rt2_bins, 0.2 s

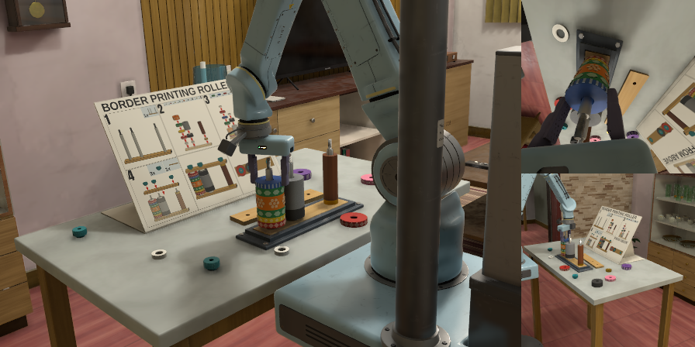R 426 15 125, 0 0 -100, 90 43 0, 55. Base. Camera -436 779 489, 71 -64 -30, -68 -73 -5

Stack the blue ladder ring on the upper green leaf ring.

0 127 128 128 127 127 128 10 128 128 128
